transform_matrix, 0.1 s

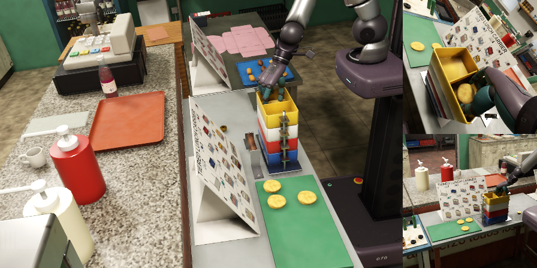R 440 134 194, 1 0 -100, 82 57 1, 39, tips 15 9 124, 15 81 125, 6 45 63, -10 42 56, -22 41 51. Base. Camera 688 1254 872, 1 -83 -56, -99 7 -13
matrix: -0.574 0.819 0.006 0.440 0.819 0.574 0.000 0.134 -0.003 0.005 -1.000 0.194; gripper: 0.039; thumb: 0.015 0.009 0.124; index: 0.015 0.081 0.125; middle: 0.006 0.045 0.063; ring: -0.010 0.042 0.056; little: -0.022 0.041 0.051
base: 0.000 0.000 0.000

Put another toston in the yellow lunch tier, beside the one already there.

matrix: -0.567 0.824 0.005 0.441 0.824 0.567 -0.001 0.136 -0.003 0.004 -1.000 0.223; thumb: 0.015 0.010 0.124; index: 0.015 0.083 0.125; middle: 0.006 0.044 0.068; ring: -0.010 0.040 0.059; little: -0.021 0.039 0.054
